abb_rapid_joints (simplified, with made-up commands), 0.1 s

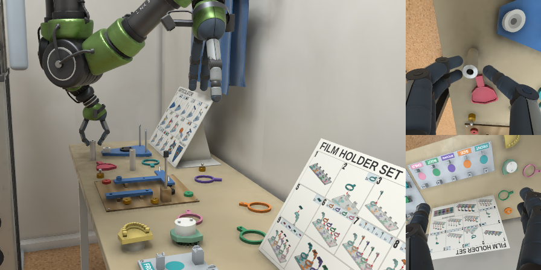R joints 38 -4 135 -35 -105 -138, 301 -470 392, 0 1 -100, 14 99 1, 126, tips 0 -75 146, 12 74 147, -12 74 147. L joints 77 -10 85 38 -73 88, 207 500 72, -5 0 -100, 100 -8 -5, 29, tips 0 23 146, 12 -23 147, -12 -23 147. Torso joints 831. Base. Camera 12 -1219 481, 35 91 -22, 94 -35 3
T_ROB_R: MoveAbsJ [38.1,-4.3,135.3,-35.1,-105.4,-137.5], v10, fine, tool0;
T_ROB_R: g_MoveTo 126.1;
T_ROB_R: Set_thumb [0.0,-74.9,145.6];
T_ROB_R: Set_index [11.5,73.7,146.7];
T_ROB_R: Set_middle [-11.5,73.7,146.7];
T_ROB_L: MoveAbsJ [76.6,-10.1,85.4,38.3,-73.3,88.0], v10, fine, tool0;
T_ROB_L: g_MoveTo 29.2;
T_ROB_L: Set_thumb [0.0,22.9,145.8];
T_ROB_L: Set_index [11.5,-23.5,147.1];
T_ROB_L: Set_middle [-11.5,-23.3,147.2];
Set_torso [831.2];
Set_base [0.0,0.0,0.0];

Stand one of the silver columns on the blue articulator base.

T_ROB_R: Set_thumb [0.0,-74.8,145.6];
T_ROB_R: Set_index [11.5,73.6,146.8];
T_ROB_R: Set_middle [-11.5,73.6,146.8];
T_ROB_L: g_MoveTo 19.1;
T_ROB_L: Set_thumb [0.0,19.9,144.8];
T_ROB_L: Set_index [11.5,-20.5,146.1];
T_ROB_L: Set_middle [-11.5,-20.3,146.2];
Set_base [0.1,0.0,0.0];
